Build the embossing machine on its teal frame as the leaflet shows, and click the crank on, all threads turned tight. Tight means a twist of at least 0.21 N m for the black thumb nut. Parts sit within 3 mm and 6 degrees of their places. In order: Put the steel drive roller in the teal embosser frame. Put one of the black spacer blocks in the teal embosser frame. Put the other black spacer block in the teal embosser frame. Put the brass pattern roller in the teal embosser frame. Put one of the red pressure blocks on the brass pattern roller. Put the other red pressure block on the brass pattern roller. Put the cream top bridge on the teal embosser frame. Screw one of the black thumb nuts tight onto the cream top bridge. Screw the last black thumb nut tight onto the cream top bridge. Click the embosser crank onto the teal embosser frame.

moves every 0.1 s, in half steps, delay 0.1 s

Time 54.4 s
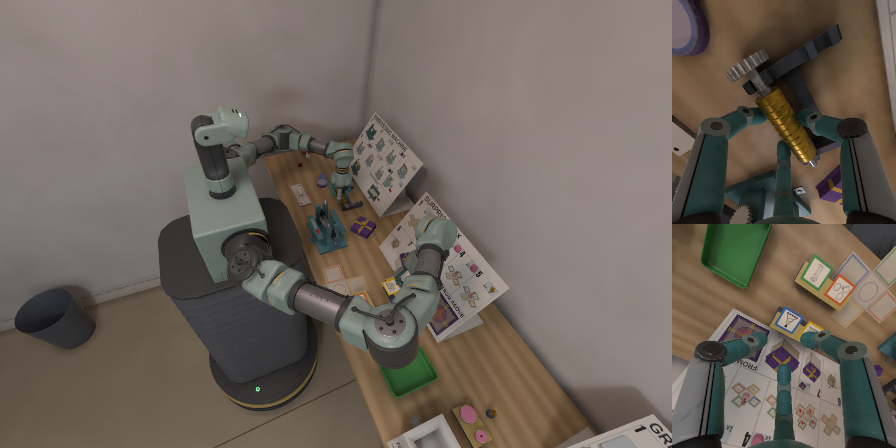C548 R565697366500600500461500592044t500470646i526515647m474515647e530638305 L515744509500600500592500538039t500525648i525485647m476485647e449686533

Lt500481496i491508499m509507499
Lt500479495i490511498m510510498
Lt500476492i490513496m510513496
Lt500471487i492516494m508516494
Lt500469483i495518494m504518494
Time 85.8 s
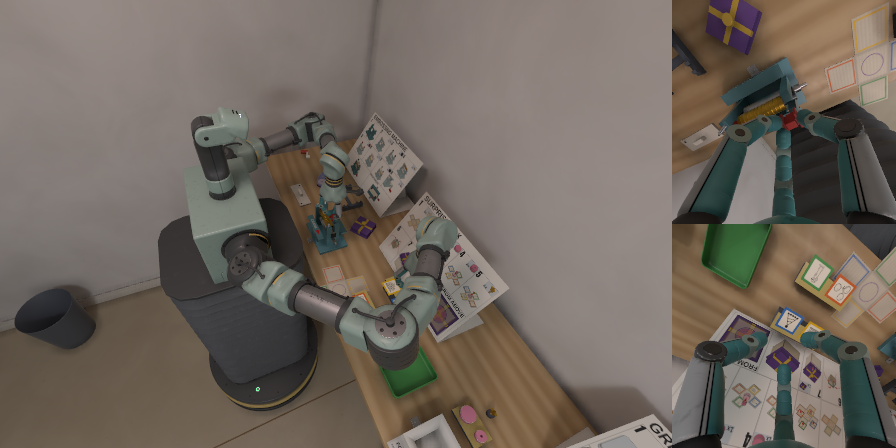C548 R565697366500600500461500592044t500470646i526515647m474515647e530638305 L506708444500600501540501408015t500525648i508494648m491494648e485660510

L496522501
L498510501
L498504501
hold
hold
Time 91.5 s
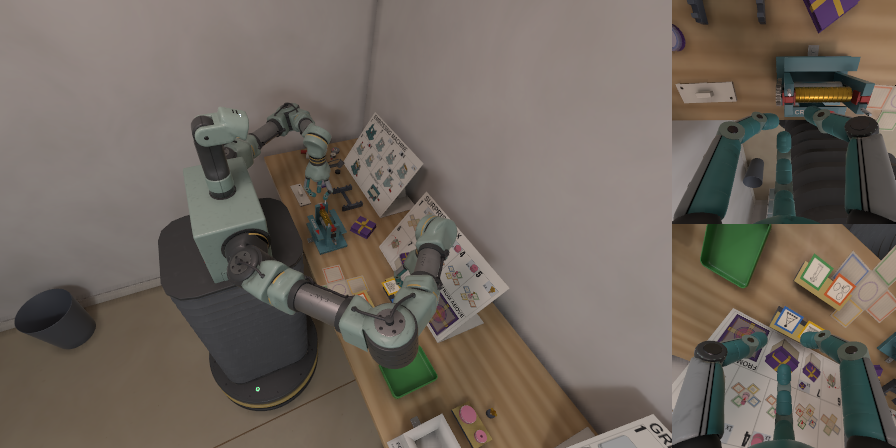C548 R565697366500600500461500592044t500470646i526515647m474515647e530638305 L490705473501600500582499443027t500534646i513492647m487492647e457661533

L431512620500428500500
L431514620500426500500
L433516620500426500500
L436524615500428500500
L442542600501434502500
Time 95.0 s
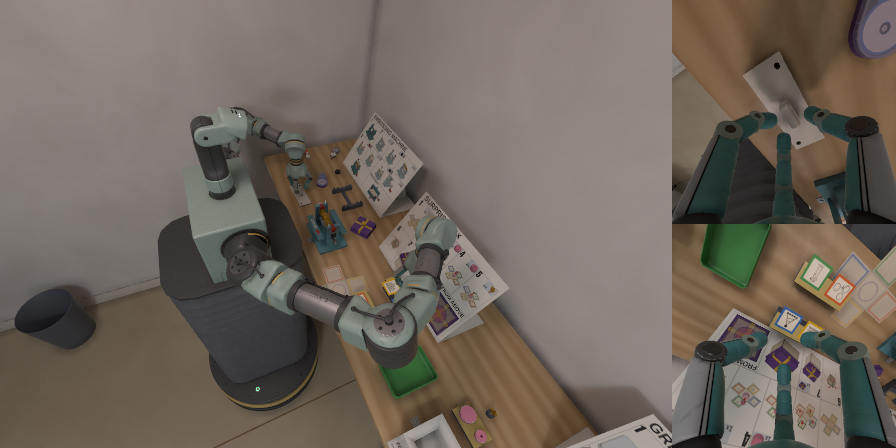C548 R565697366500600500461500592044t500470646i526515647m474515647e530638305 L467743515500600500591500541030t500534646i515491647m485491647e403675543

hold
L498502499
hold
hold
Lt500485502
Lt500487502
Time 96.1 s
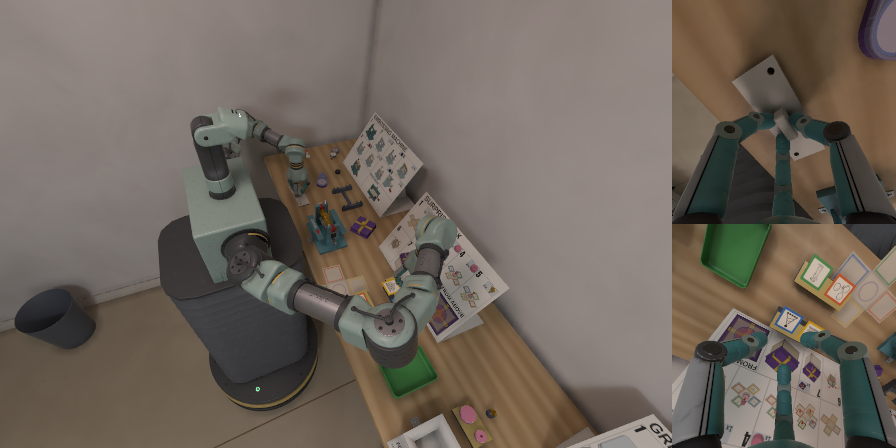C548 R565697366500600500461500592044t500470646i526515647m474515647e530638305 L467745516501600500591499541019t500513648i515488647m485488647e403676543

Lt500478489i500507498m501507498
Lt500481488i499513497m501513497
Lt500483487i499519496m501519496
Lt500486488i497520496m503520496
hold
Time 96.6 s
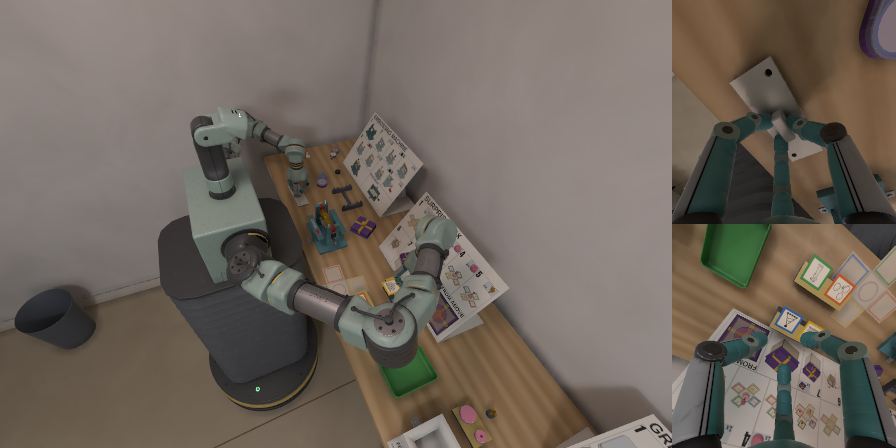C548 R565697366500600500461500592044t500470646i526515647m474515647e530638305 L467745516501600500591499541017t500514647i515490647m485490647e403676543

hold
L499472498
L499442498
L498406499
L498384499
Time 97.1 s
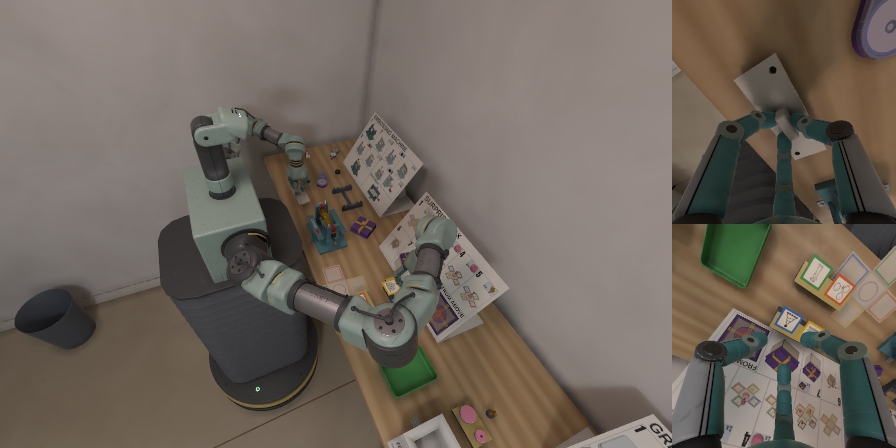C548 R565697367500600500461500592044t500470646i526515647m474515647e530638305 L467738515501600500591499541017t500516647i515492647m485492647e402673543

L498376499
L498384499
L498420499
hold
hold
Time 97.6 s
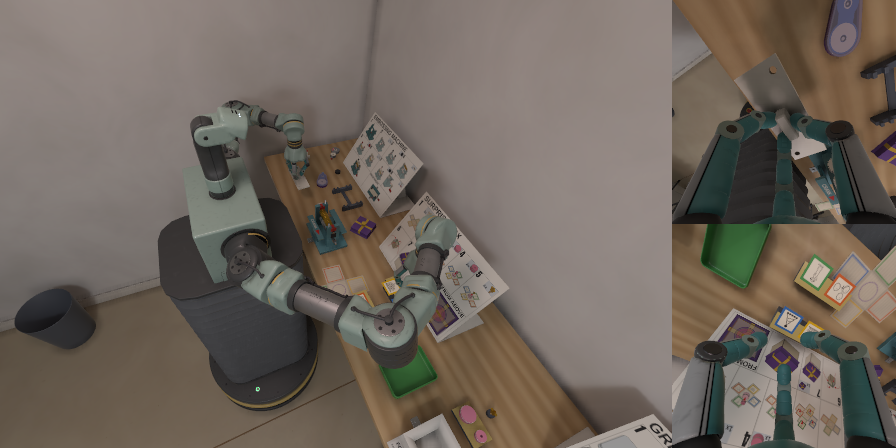C548 R565697366500600500461500592044t500470646i526515647m474515647e530638305 L467718515501600500591499541017t500516647i515492647m485492647e403667544

hold
hold
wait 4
L500470494
L505444482
L522430454
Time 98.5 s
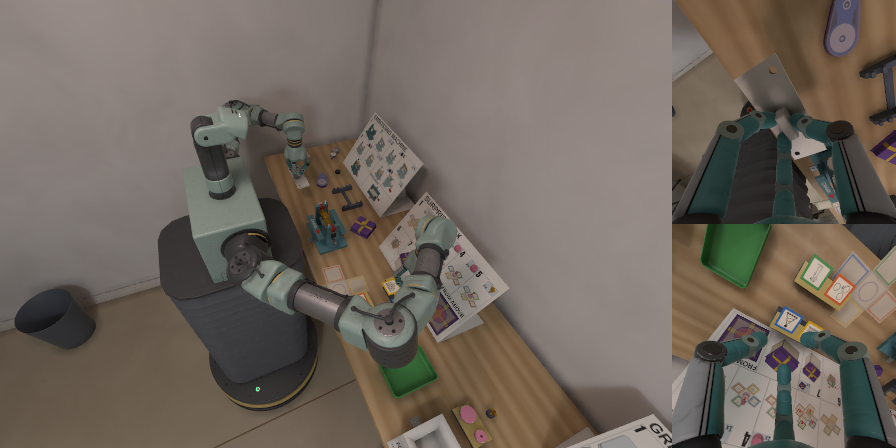C548 R565697367500600500461500592044t500470646i526515647m474515647e530638305 L467716515501600500591499541017t500516647i515492647m485492647e404666544

L538438424
L552452401
L558462391500502500500
L559468389
L557470388
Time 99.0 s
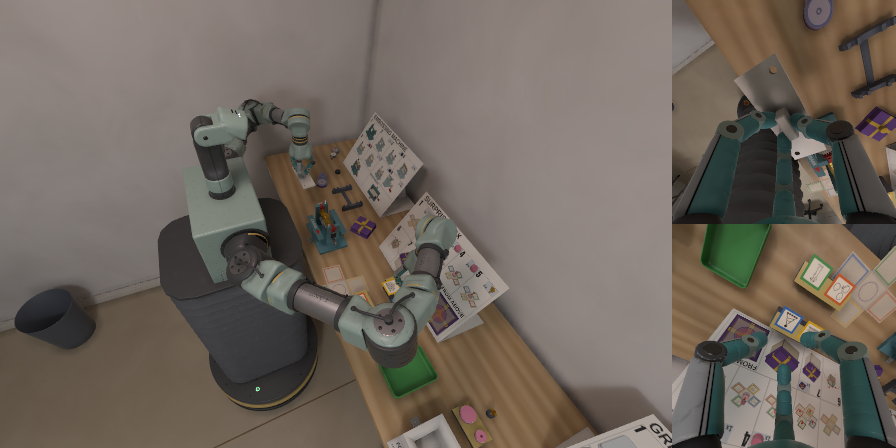C548 R565697366500600500461500592044t500470646i526515647m474515647e530638305 L477705498501600500591499540017t500516647i515492647m485492647e430666543

L555470388
L555470390500502500500
L557470389
L558472391
L556476392
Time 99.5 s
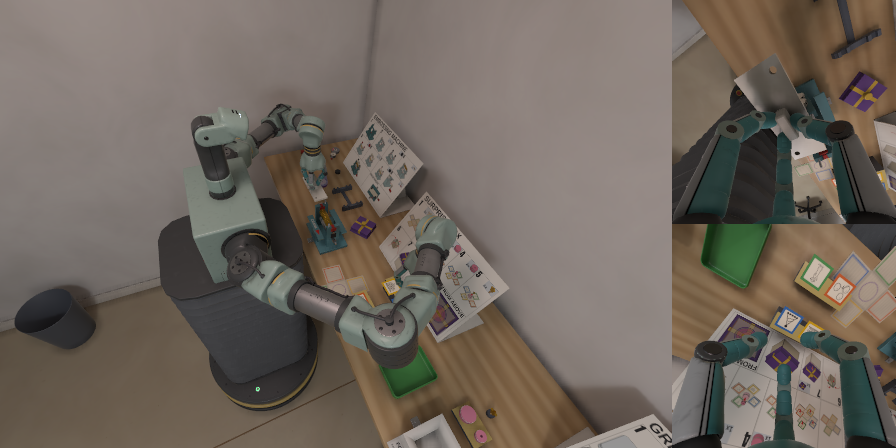C548 R565697366500600500461500592044t500470646i526515647m474515647e530638305 L489699474500600501592499539017t500516647i515492647m485492647e462664531

Re504500505 L553484397e601478425
L541506419499502498500e574490441
L525528445
L511544474
L502544491
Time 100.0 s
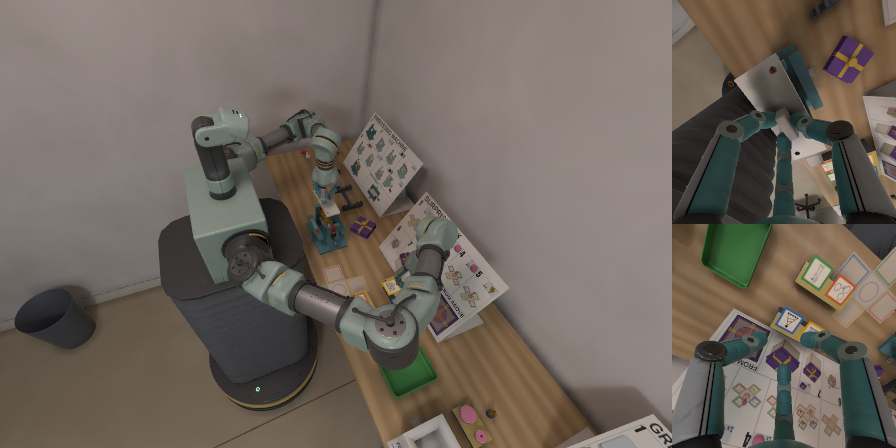C548 R565697366500600500461500592044t500470646i526515647m474515647e530638305 L499700456501600501592499539017t500516647i515492647m485492647e478663518

L498532501
L496520501
L498510501
hold
hold
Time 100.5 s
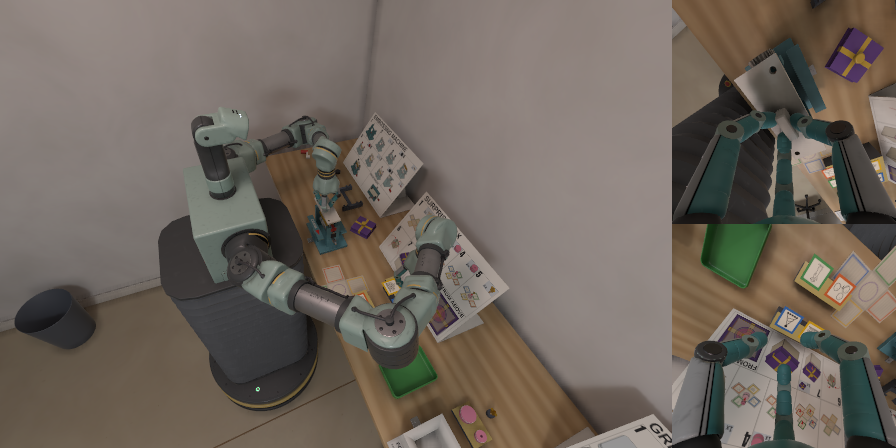C548 R565697366500600500461500592044t500470646i526515647m474515647e530638305 L500707455501600501592499539017t500516647i515492647m485492647e477667518

hold
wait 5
L494496502
hold
L495496504
hold
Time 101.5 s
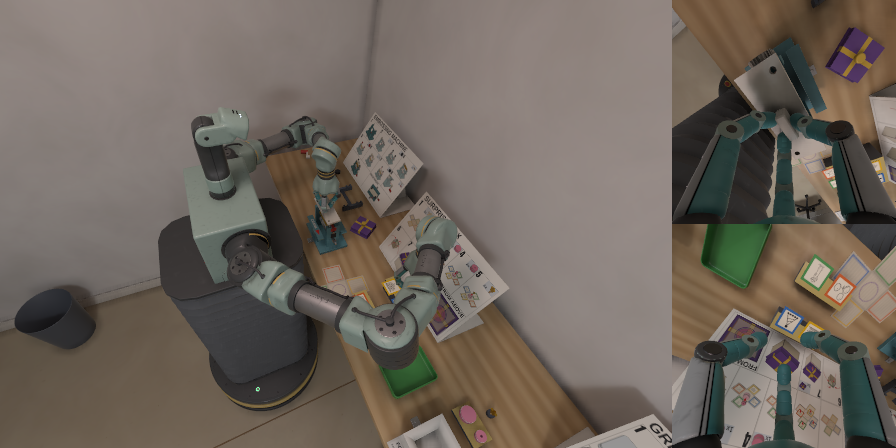C548 R565697366500600500461500592044t500470646i526515647m474515647e530638305 L499707456501600501592499538017t500516647i515492647m485492647e477667519

hold
hold
L499500502495500506500
L501504504493500510500
L501514504493500512500
L499520504496500507500
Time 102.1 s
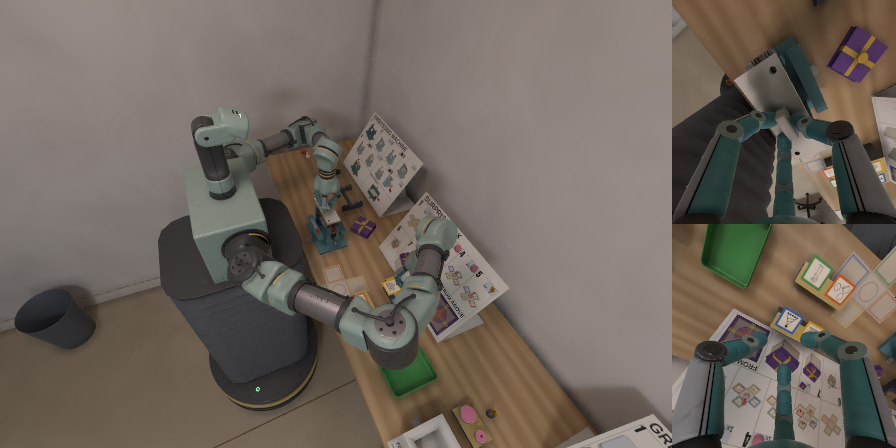C548 R565697366500600500461500592044t500470646i526515647m474515647e530638305 L500707456497600498592503538017t500516647i515492647m485492647e476669519

L497518503
hold
hold
hold
L496504501
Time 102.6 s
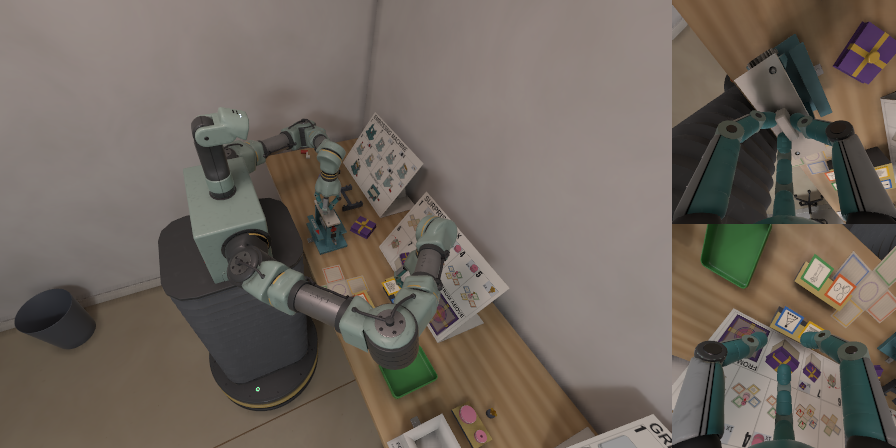C548 R565697366500600500461500592044t500470646i526515647m474515647e530638305 L500710456495600497592506538017t500516647i515492647m485492647e476671520

L498512501
L498518501
L498514501
L496508501
hold
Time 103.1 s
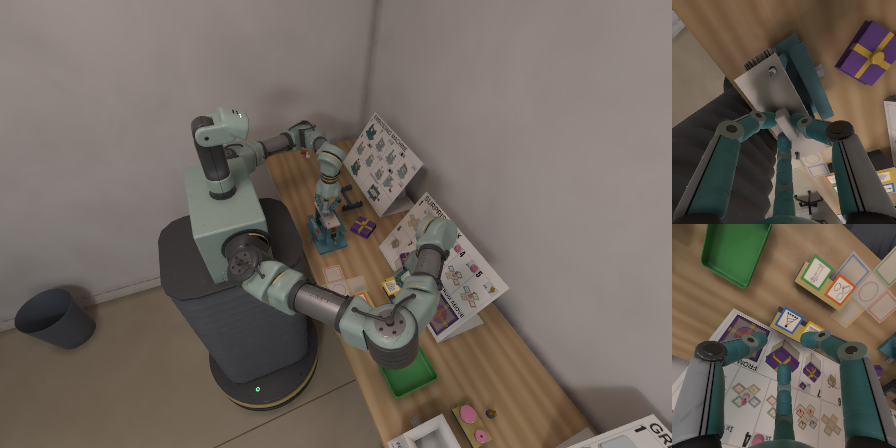C548 R565697366500600500461500592044t500470646i526515647m474515647e530638305 L500713456495600497592506538017t500516647i515492647m485492647e475673520

hold
Lt500496500i500499500m500500499
Lt500499500i500499500m500500499
L496496499t500501500i501500500m499500500
L494496500t500502499i502501500m498500500
L494494500t500503499i503500500m497500500
L494488500t500503499i504499500m496499500
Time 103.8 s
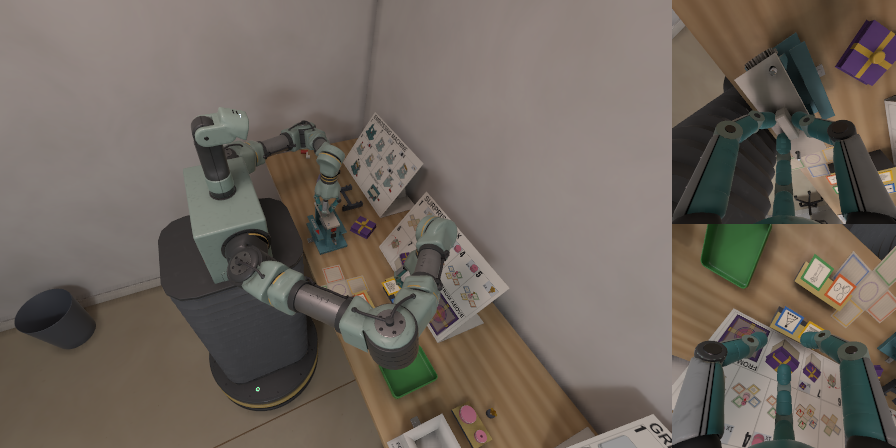C548 R565697366500600500461500592044t500470646i526515647m474515647e530638305 L500713456495600497592506538022t500519647i516491647m484490647e475673520

L495462506t500511499i510495499m491495500
L499436519500498500500m491495500
L504440557500492500500t500507500i506496500m494496500
L510466599500488500500i503498500
L513498630500486500500i501499500
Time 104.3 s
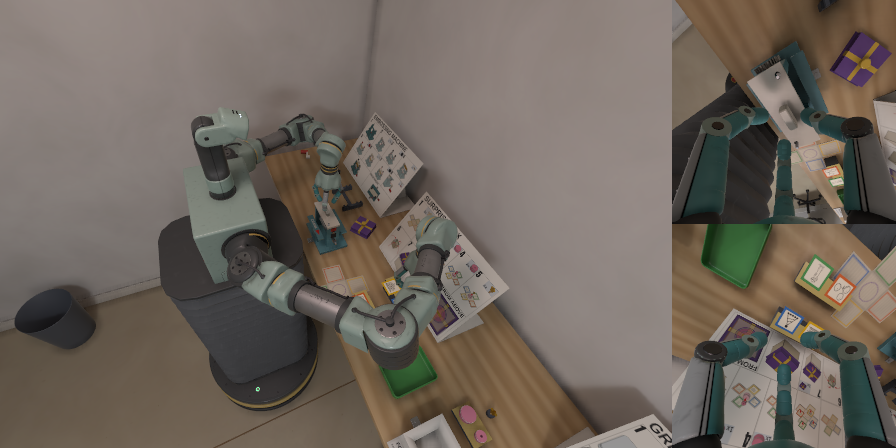C548 R565697366500600500461500592044t500470646i526515647m474515647e530638305 L500704463495600497591506542043t500530647i526486647m474485647e471665524

L514514642501484498500
L514520642501484498500
L516524639503484497500
L517524637503486497500e430508533
L517524637503484497500
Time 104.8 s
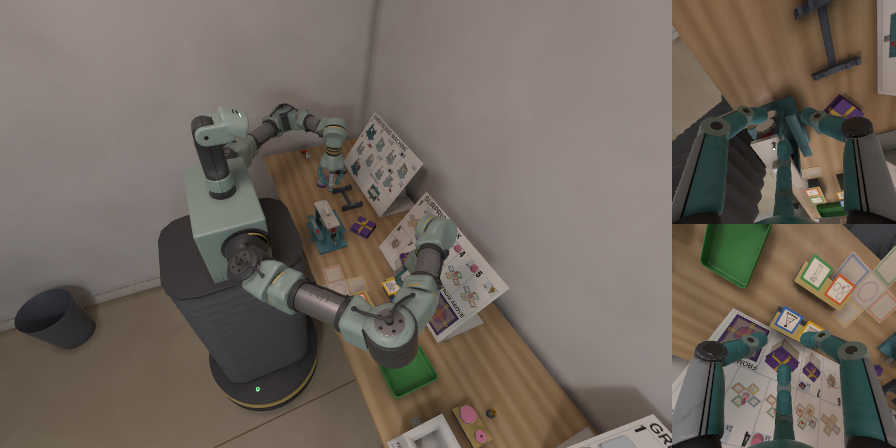C548 R565697366500600500461500592044t500470646i526515647m474515647e530638305 L504708491496600497586505551044t500530647i526485647m474485647e454664535

L517522637503484497500
L516522639503484497500
L515524637504484499500
L515524637502484499500
L515522637501484498500
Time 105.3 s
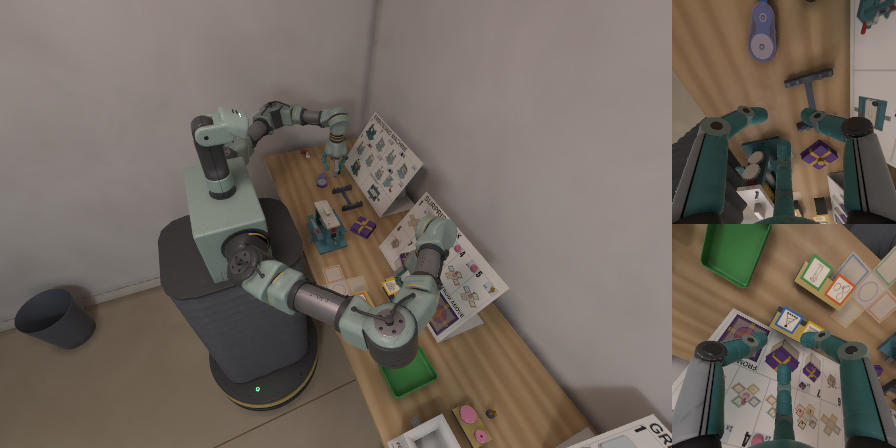C548 R565697366500600500461500592044t500470646i526515647m474515647e530638305 L508714524498600498579503562044t500530647i526485647m474485647e441665540

L515522637503486497500
L517526637503486497500
L515534631503486497500
L514550613503486497500
L509568587504488499500
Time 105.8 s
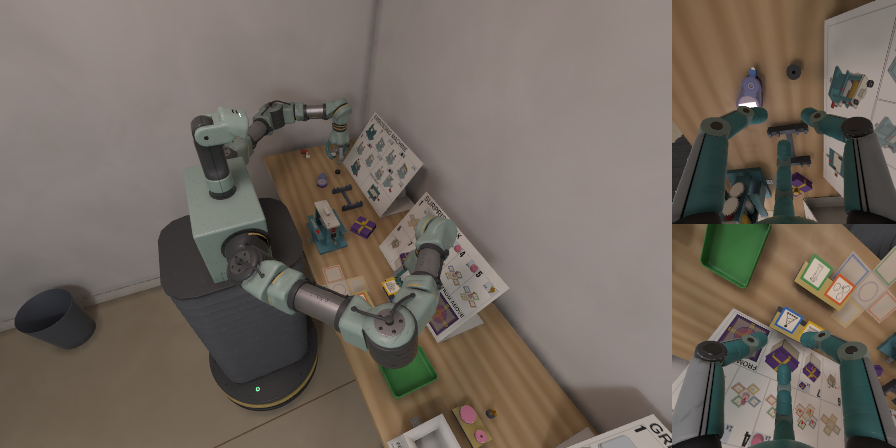C548 R565697366500600500461500592044t500470646i526515647m474515647e530638305 L512720550499600498572502569044t500530647i526485647m474485647e442665540

L507580552504490499500
L502580522
L501556502
L499528496
hold
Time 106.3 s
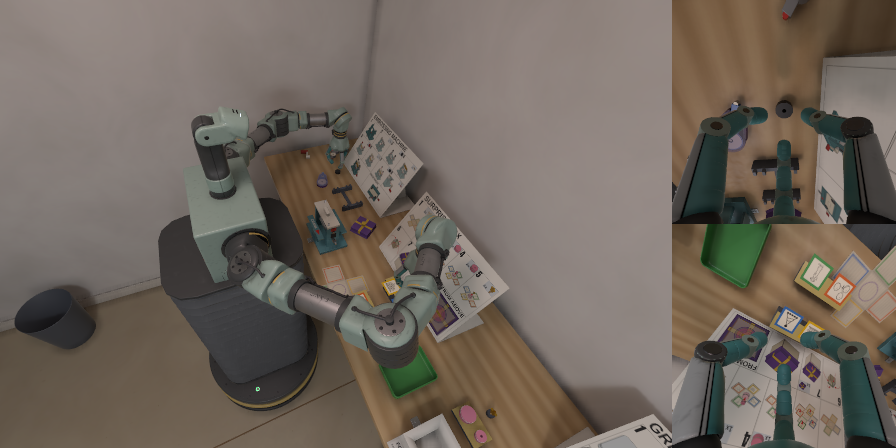C548 R565697366500600500461500592044t500470646i526515647m474515647e530638305 L513736560500600500568500573044t500530647i526485647m474485647e446673538

hold
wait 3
L499496496
hold
L499496496
hold
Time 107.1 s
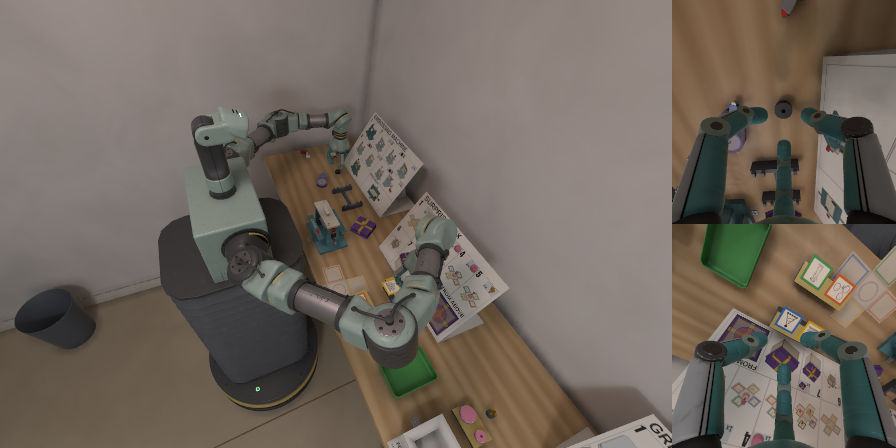C548 R565697366500600500461500592044t500470646i526515647m474515647e530638305 L513736559500600500568500573044t500530647i526485647m474485647e446673538

hold
L497516497
L497534497
L495548497
L498548499
L498542499
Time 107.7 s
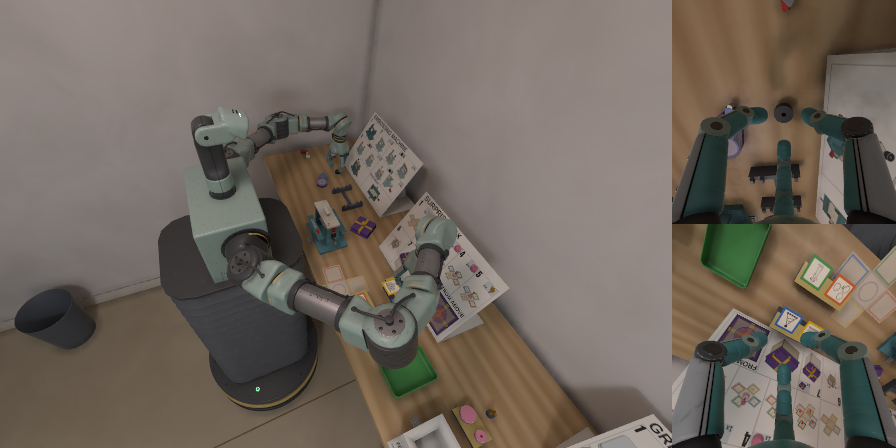C548 R565697366500600500461500592044t500470646i526515647m474515647e530638305 L513742559500600500568500573044t500530647i526485647m474485647e446677537

L498534499
L498520499
hold
hold
hold
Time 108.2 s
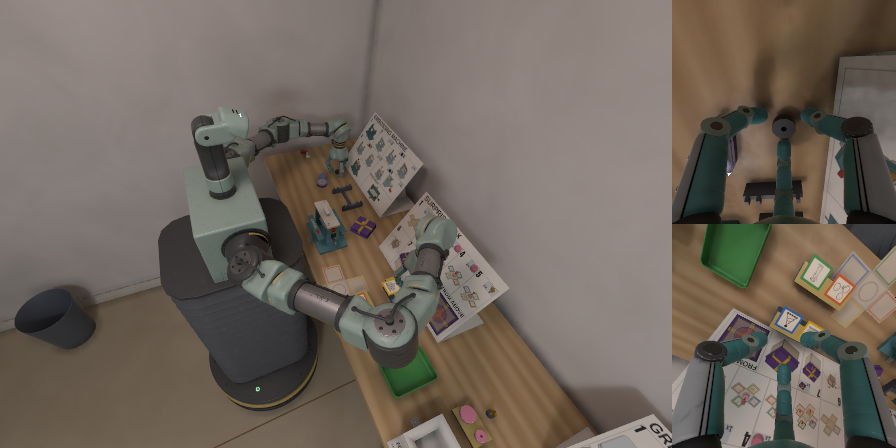C548 R565697366500600500461500592044t500470646i526515647m474515647e530638305 L513748559500600500568500573044t500530647i526485647m474485647e446680536

Lt500496500i496502500m505503499
Lt500488500i489506500m511506499
Lt500488500
Lt500496499i494503498m506503498
Lt500487494i482510491m518510491
Lt500477487i471516480m529517480
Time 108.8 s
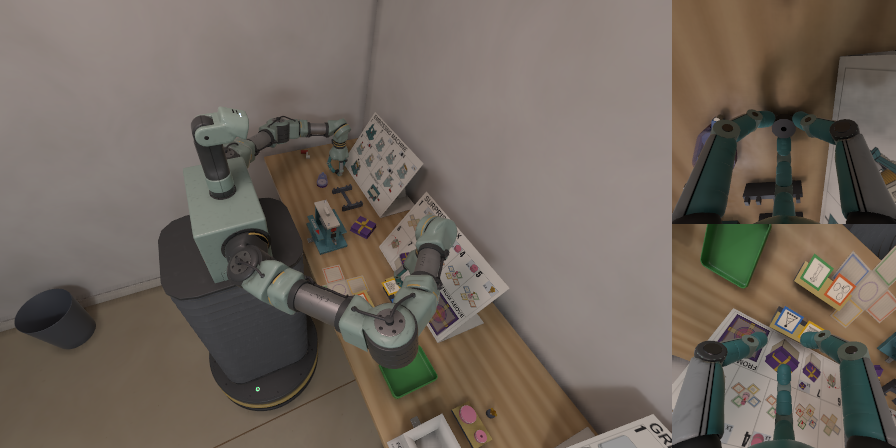C548 R565697366500600500461500592044t500470646i526515647m474515647e530638305 L513748559500600500568500573024t500520647i518490647m483490646e446680536

L498492499t500470482i465520472m535520472
L498468499t500470481i466520471m534520472
L498438499
L498402499i467521472
L498378499
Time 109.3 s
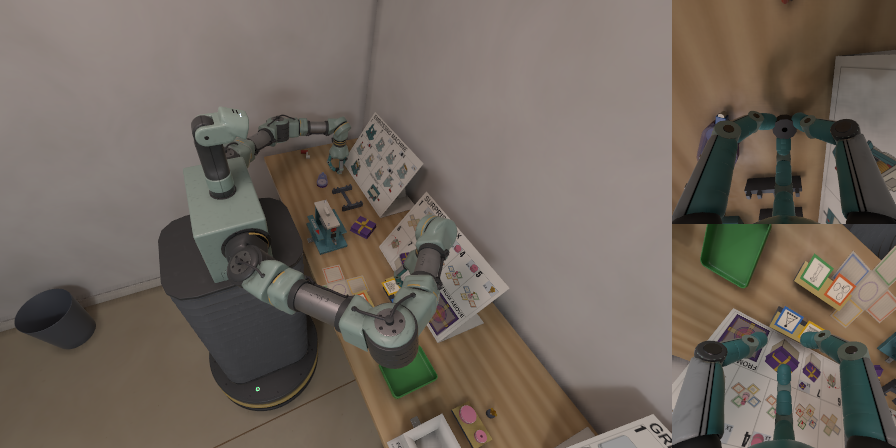C548 R565697366500600500461500592044t500470646i526515647m474515647e530638305 L513744559500600500568500573019t500519645i515491645m486491645e446678537

L498368499
L497378497
L497416497
hold
L498488499
